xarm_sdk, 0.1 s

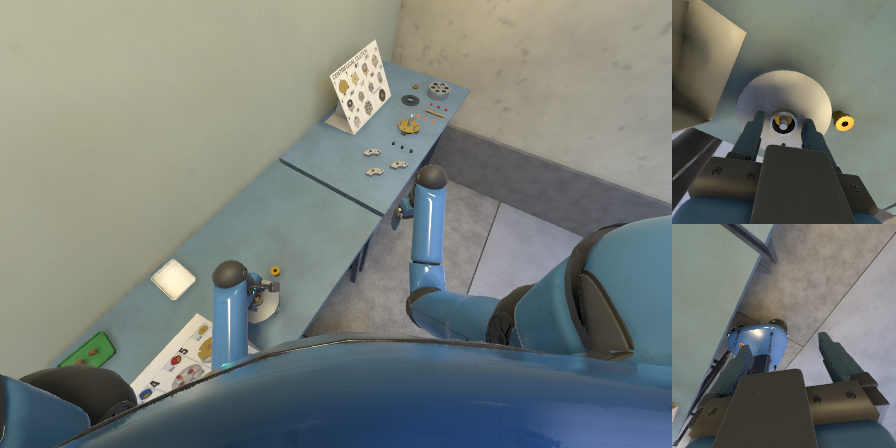R 475 -324 179, 0 0 -100, 0 -100 0, 94. L 332 209 91, 0 0 -100, 93 -37 0, 54. Base. Camera 97 -11 895, 50 -8 -86, -17 -99 0
right.set_servo_cartesian([474.6, -323.7, 179.2, 180.0, -0.1, 0.0])
right.set_gripper_position(850)
left.set_servo_cartesian([332.1, 209.1, 90.7, -179.9, 0.0, 68.4])
left.set_gripper_position(491)
base.move(0.0, 0.0, 0.0)

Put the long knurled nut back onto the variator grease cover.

right.set_servo_cartesian([474.7, -323.6, 179.1, 180.0, -0.2, 0.0])
left.set_servo_cartesian([337.0, 206.3, 105.3, -179.9, 0.0, 70.2])
left.set_gripper_position(427)
base.move(-0.1, 0.1, 0.0)
